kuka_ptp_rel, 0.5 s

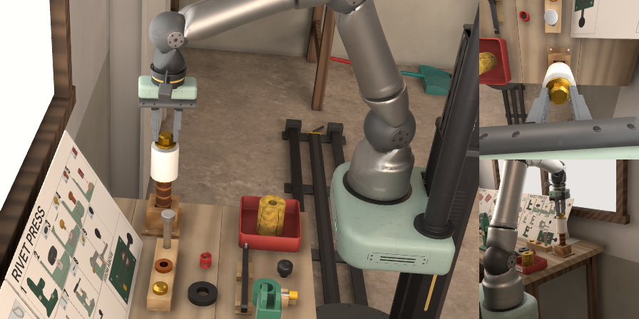R joints -20 21 3 85 -1 73 106, 530 198 224, 0 0 -100, 99 12 0, 29. Torso joints 421. Camera 417 1569 1064, -2 -84 -54, -100 -2 8

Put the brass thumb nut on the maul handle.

PTP_REL {A1 -4.75, A2 0.32, A3 -6.59, A4 -0.38, A5 2.78, A6 0.47, A7 36.84}
GRIP(19.2)
